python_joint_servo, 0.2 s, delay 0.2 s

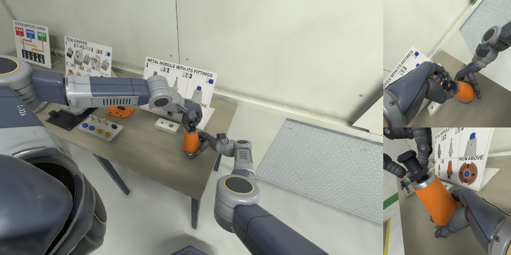R joints -45 61 104 34 -9 -64 -44, 520 208 65, -43 73 -53, 86 50 -1, 87, tips 15 -6 124, 21 99 124, 4 93 125, -12 91 122, -28 93 108. L joints 58 99 -105 102 75 -40 33, 521 206 212, 0 0 -100, -93 36 0, 23, tips 15 -27 124, 24 -66 125, 6 -66 125, -10 -41 61, -22 -40 55. Torso joints 658. Base. Head 23 48. Camera 105 31 698, 62 26 -74, 39 -92 0
right.servo_j([-0.777, 1.066, 1.817, 0.595, -0.151, -1.117, -0.775])
right.gripper.move(0.087)
right.move_thumb(0.015, -0.006, 0.124)
right.move_index(0.021, 0.099, 0.124)
right.move_middle(0.004, 0.093, 0.125)
right.move_ring(-0.012, 0.091, 0.122)
right.move_little(-0.028, 0.093, 0.108)
left.servo_j([1.006, 1.720, -1.837, 1.786, 1.317, -0.702, 0.576])
left.gripper.move(0.023)
left.move_thumb(0.015, -0.027, 0.124)
left.move_index(0.024, -0.066, 0.125)
left.move_middle(0.006, -0.066, 0.125)
left.move_ring(-0.010, -0.041, 0.061)
left.move_little(-0.022, -0.040, 0.055)
torso.move(0.658)
base.move(0.000, 0.000, 0.000)
head.move(0.396, 0.838)

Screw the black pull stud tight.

right.servo_j([-0.775, 1.061, 1.821, 0.582, -0.144, -1.106, -0.790])
right.gripper.move(0.073)
right.move_thumb(0.014, 0.036, 0.125)
right.move_index(0.020, 0.064, 0.124)
right.move_middle(0.006, 0.085, 0.125)
right.move_ring(-0.013, 0.091, 0.122)
left.servo_j([0.824, 1.703, -1.813, 1.842, 0.970, -1.185, 1.505])
left.move_thumb(0.015, -0.028, 0.125)
left.move_middle(0.006, -0.065, 0.125)
left.move_ring(-0.010, -0.040, 0.065)
left.move_little(-0.022, -0.040, 0.058)
